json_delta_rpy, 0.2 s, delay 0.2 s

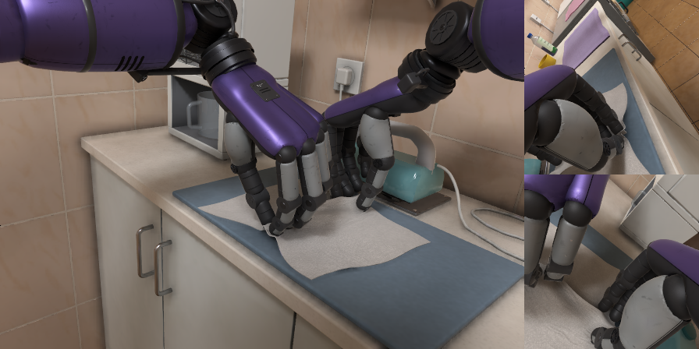R 952 -378 878, 2 -1 -100, 71 71 1, 28, tips 26 40 217, 37 95 220, 7 92 219, -22 91 213, -48 95 191. L 809 -242 878, 10 -11 -99, 62 79 -3, 1, tips 27 -74 213, 36 -101 218, 7 -102 218, -22 -100 213, -48 -104 191. Camera 169 -255 1204, 93 5 -37, 8 -99 7

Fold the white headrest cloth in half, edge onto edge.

{"right": {"position": {"x": 0.0, "y": -0.8, "z": 0.1}, "grip": 0.05, "thumb": {"thumb_x": 1.3, "thumb_y": 16.4, "thumb_z": -1.0}, "index": {"index_x": -0.9, "index_y": -2.6, "index_z": -1.3}, "middle": {"middle_x": 0.0, "middle_y": -1.0, "middle_z": -0.4}}, "left": {"middle": {"middle_x": -0.1, "middle_y": 1.1, "middle_z": 0.1}}}
